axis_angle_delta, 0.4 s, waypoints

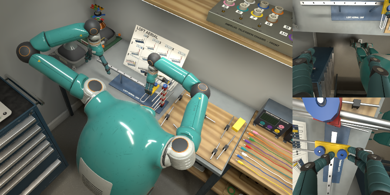R 398 146 150, 0 0 -100, -97 -25 0, 32, tips 0 -25 145, 12 24 146, -12 23 147. L 215 377 334, 0 0 -100, 0 -100 0, 126, tips 0 75 145, 12 -74 147, -12 -74 147. Base. Camera -361 -315 1186, 52 34 -78, 60 -80 6

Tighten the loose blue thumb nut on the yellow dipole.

right position: -0.1 0.0 0.0; rotation: 0.01 -0.01 1.00 50.7; gripper: 3.1; thumb: 0.0 0.0 0.0; index: 0.0 0.0 0.0; middle: 0.0 0.0 0.0
left position: 0.0 0.0 0.0
base: 0.0 0.0 0.0
